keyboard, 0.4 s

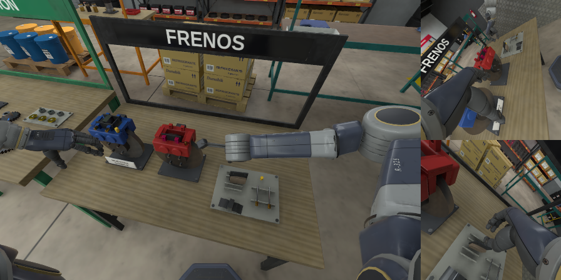R 78 554 398, 1 100 2, 16 -2 99, 18, tips 15 31 124, 23 64 126, 6 64 125, -10 40 66, -21 39 60. L -411 465 325, 13 99 11, -92 16 -35, 96, tips 15 12 123, 21 -106 124, 4 -106 125, -13 -107 122, -28 -104 102. Base. Head 0 49. Camera 741, 0 75 66, 100 0 0

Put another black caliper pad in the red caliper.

R> d41 f61 s8 k1 q2 j1
